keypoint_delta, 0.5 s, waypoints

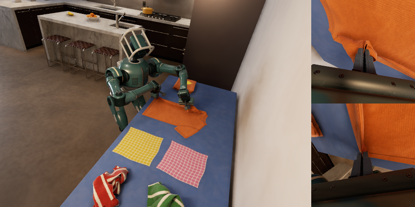R 100 862 1340, 22 81 55, -30 59 -75, 3. L 345 842 1182, 40 84 36, -90 27 35, 3. Base. Camera 1761, 6 57 82, 100 -10 0

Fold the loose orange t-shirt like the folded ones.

R486537465509477523508488520 L475553459527484508517483511 B500500500
